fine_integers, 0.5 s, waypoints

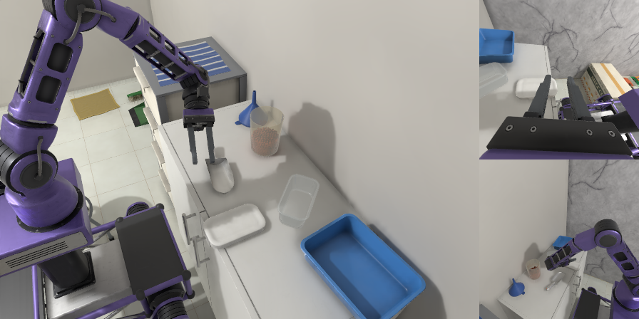R 411 -86 194, -25 -87 -43, -97 22 12, 33. Camera 223 -680 799, 31 64 -70, 90 -44 1
41086,-8550,19374,13653,-15904,7233,3282

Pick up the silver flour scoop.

47839,5365,7490,15746,-19076,7488,3282
